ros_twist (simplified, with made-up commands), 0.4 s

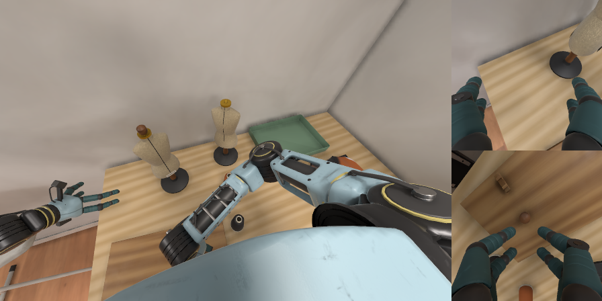R 171 69 112, 1 0 -100, 65 76 0, 31, tips 19 -24 131, 19 24 131, -19 24 131, -19 -24 131. L 450 361 187, 61 -36 -71, -50 -86 0, 112, tips 19 73 127, 19 -73 127, -19 -73 127, -19 73 127. Base. Head -19 55. Camera 121 -20 729, 54 -19 -82, -32 -95 0

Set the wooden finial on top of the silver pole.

right_twist: {linear: {x: -0.013, y: 0.006, z: -0.010}, angular: {x: -0.01, y: 0.01, z: -0.01}}
right_gripper: {position: 0.031}
right_thumb: {thumb_x: 0.000, thumb_y: 0.000, thumb_z: 0.000}
right_index: {index_x: 0.000, index_y: 0.000, index_z: 0.000}
right_middle: {middle_x: 0.000, middle_y: 0.000, middle_z: 0.000}
right_ring: {ring_x: 0.000, ring_y: 0.000, ring_z: 0.000}
left_twist: {linear: {x: 0.000, y: 0.000, z: 0.000}, angular: {x: 0.00, y: 0.00, z: 0.00}}
left_gripper: {position: 0.112}
left_thumb: {thumb_x: 0.000, thumb_y: 0.000, thumb_z: 0.000}
left_index: {index_x: 0.000, index_y: 0.000, index_z: 0.000}
left_middle: {middle_x: 0.000, middle_y: 0.000, middle_z: 0.000}
left_ring: {ring_x: 0.000, ring_y: 0.000, ring_z: 0.000}
cmd_vel: {linear: {x: 0.000, y: 0.000}, angular: {z: 0.000}}
head: {pan: 0.00, tilt: 0.00}
